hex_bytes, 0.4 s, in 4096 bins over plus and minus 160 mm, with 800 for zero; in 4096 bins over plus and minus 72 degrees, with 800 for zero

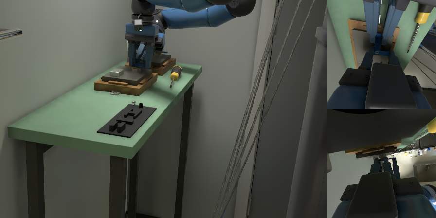R -53 309 1411, -24 50 -83, 96 0 -28, 15. L -54 309 1361, 0 100 0, 96 0 -28, 44. Base. Camera 376, 2 32 95, 100 -6 0

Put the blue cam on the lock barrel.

8018007FF800800800E4B8008008008008008005CE800800800
